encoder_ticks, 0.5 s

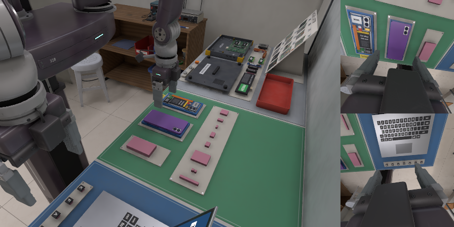R joints 22 14 25 129 0 13 -22, 299 -286 1066, 0 0 -100, 0 -100 0, 94. L joints -7 45 22 123 -1 -10 2, 320 156 936, 0 0 -100, -10 -99 0, 94. Torso joints 867. Base. Camera 550 -417 1362, -27 73 -63, 93 37 2
2300,2205,2333,3512,2049,2191,1795,94,1968,2562,2297,3447,2038,1931,2071,94,867,0,0,2048

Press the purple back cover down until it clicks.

2300,2205,2333,3512,2049,2191,1795,94,1967,2527,2287,3468,2035,1958,2074,94,867,0,0,2048
